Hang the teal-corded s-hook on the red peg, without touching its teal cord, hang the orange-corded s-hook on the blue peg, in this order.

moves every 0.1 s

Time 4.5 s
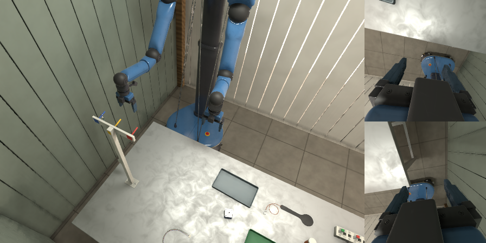C552 R414770488500600500412500547094e452723557 L541770452500600500412500547094e564736524

hold
B501501499
B504504498
B509507497
B514511495
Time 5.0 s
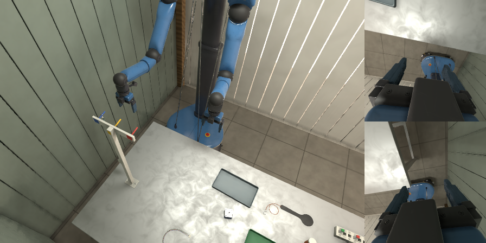C552 R414769486500600500412500548094e453723555 L541769449500600500412500548094e564736522

B518515493
B521518491
B525520489
B528523488
B529525488
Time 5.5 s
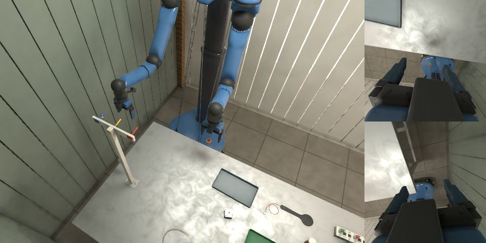C552 R413770474500600500414500551094e454723543 L538770432500600500414500551094e565736505

B531526487
B533527486
B534527486
B533527486
B533527486
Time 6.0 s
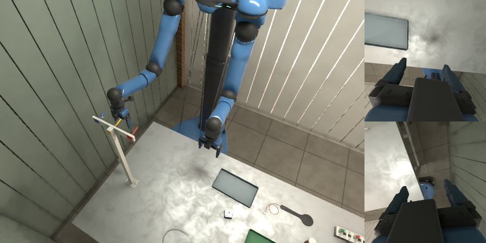C552 R411770457500600500417500556094e456723524 L534770408500600500417500556094e564736481

B532526487
B530525488
B527523488
B524520489
B521517491
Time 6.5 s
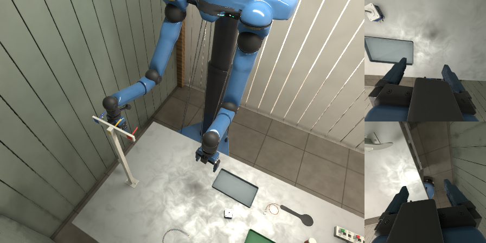C552 R409770443500600500420500559094e456723508 L529770389500600501419500559094e562736459

B517515493
B513511495
B509507496
B505504498
R500499502
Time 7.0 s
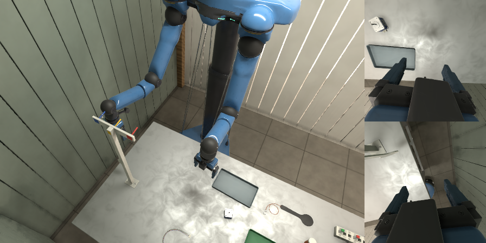C552 R407770438500600500421500561094e456723501 L527770382500600500420500560094e561736450

hold
hold
hold
hold
hold
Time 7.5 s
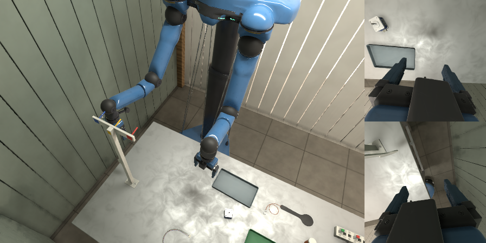C552 R408770439500600500421500561094e456723501 L527770383500600500420500560094e561736450

R500502500 L500502500
R500508501e500508500 L500507501e500508500
R500515501e500517500 L500515501e500517500
R500521500e500522500 L500522500e500522500
R500526499e500522500 L500526499e501522501
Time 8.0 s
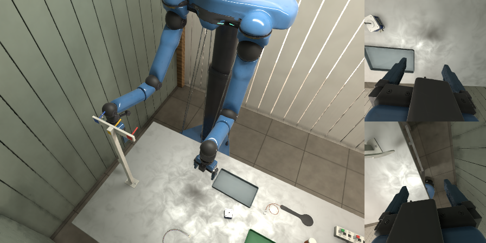C552 R408778439500600500421500561094e456729501 L527778383500600500420500560094e561742451

R500526499e500521500 L500525500e501521501
R500521500e500520500 L500521500e500520500
R500519501e500520500 L500519500e500520500
R500519501e500520500 L500519500e500520500
R500519500e500520500 L500519500e500520500
